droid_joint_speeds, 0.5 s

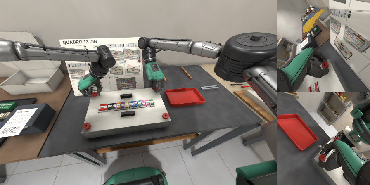R joints 106 23 -107 66 118 -115 -154, 497 -167 80, 0 0 -100, -96 -29 0, 22, tips 15 27 125, 24 65 126, 6 65 126, -10 40 66, -21 39 59. L joints 116 25 -115 96 88 -105 151, 498 153 77, -1 0 -100, -5 -100 0, 21, tips 15 -29 125, 24 -65 126, 7 -65 126, -10 -40 66, -22 -39 60. Torso joints 232. Base. Head -9 38. Camera 145 -13 423, 68 -12 -72, -15 -99 2

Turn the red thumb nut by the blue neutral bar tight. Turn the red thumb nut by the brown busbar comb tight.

[0.00, 0.00, 0.00, 0.00, 0.00, 0.00, 0.00, 0.94, 0.002, 0.033, -0.007, -0.002, -0.019, -0.001, -0.002, -0.020, -0.004, 0.000, 0.000, -0.012, 0.004, 0.000, -0.008, 0.00, 0.00, 0.00, 0.00, 0.00, 0.00, 0.00, 0.95, 0.001, -0.019, -0.010, -0.002, 0.003, -0.004, -0.001, 0.005, -0.006, 0.000, -0.001, -0.010, 0.002, 0.000, -0.007, 0.000, 0.000, 0.000, 0.000, 0.00, 0.00]
